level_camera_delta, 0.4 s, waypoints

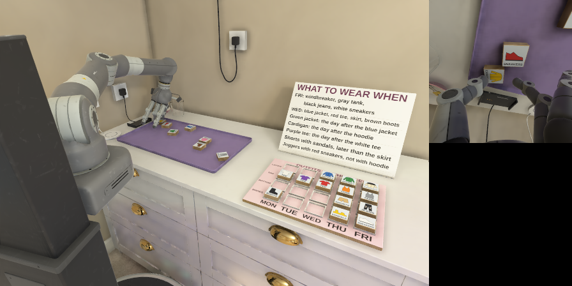R -321 491 1303, -27 96 4, -25 -3 -97, 51, tips 0 -38 176, 30 123 159, 0 36 178, -30 125 157. Base. Camera 533, -2 45 89, 100 4 0

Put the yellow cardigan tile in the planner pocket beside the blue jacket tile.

R504488514499500500501t500500500i500502498m500500500r500500500 B500500500
